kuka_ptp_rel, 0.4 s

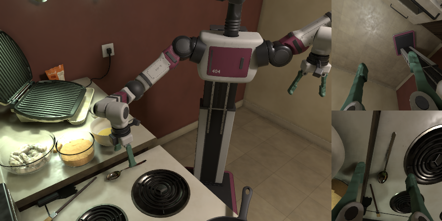R joints 34 46 65 -137 106 -144, 477 -391 88, -3 2 -100, 69 72 0, 100. L joints 5 130 126 -53 72 -151, 271 287 318, 0 0 -100, 0 -100 0, 100. Torso joints 820. Camera 1183 -134 775, -83 -11 -54, -14 99 1

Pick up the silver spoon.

R: PTP_REL {A1 -1.77, A2 -1.29, A3 0.43, A4 -0.90, A5 -1.41, A6 -0.64}
R: GRIP(47.3)
